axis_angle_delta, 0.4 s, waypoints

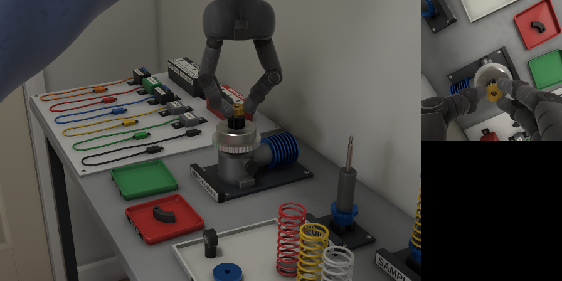R 574 280 148, 1 0 -100, -98 19 -1, 14, tips 0 -19 176, 15 17 178, -15 18 177. Camera 421 -615 529, 11 89 -45, 99 -12 -1

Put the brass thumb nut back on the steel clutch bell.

position: 0.0 0.0 -0.1; rotation: 0.02 0.06 1.00 1.8; gripper: 2.0; thumb: 0.0 -0.4 0.0; index: 0.0 0.4 0.0; middle: 0.0 0.4 0.0
